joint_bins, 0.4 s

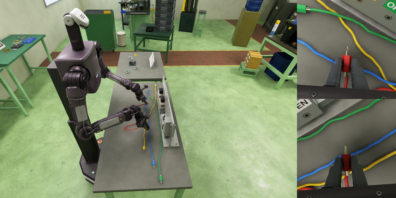R joints -1 25 -31 103 -7 -69 69, 475 -157 66, 43 -6 -90, -40 -91 -13, 15. L joints 0 23 -35 102 0 -70 65, 475 139 66, 44 6 -90, 39 -91 13, 15. Torso joints 910. Base. Camera 428 -965 1060, 5 76 -65, 100 -5 2

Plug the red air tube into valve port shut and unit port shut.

150 99 138 99 85 144 99 0 148 97 139 99 86 144 99 0 128 128 128 128
